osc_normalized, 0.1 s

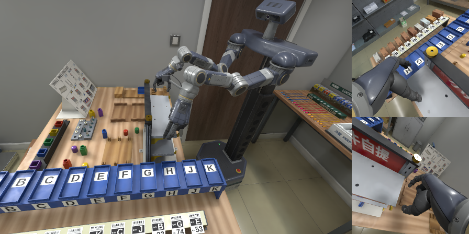R 691 8 1115, 0 5 -100, 95 -32 -2, 36, tips 15 11 124, 23 82 126, 6 40 64, -10 40 66, -22 40 59. L 755 350 1130, 18 -33 -93, -41 -88 24, 92, tips 15 7 124, 24 -101 126, 6 -101 125, -10 -40 65, -21 -39 60. Base. Camera 951 868 1610, -31 -73 -61, -94 32 10

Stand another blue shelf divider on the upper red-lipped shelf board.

[-0.004, -0.002, 0.002, 0.000, 0.000, 0.000, 0.28, 0.000, 0.000, 0.000, 0.000, 0.000, 0.000, 0.000, 0.000, 0.000, 0.000, 0.000, 0.000, 0.000, 0.000, 0.000, 0.000, 0.000, 0.000, 0.000, 0.000, 0.000, -0.92, 0.000, 0.000, 0.000, 0.000, 0.000, 0.000, 0.000, 0.000, 0.000, 0.000, 0.000, 0.000, 0.000, 0.000, 0.000, 0.000, 0.000, 0.000]
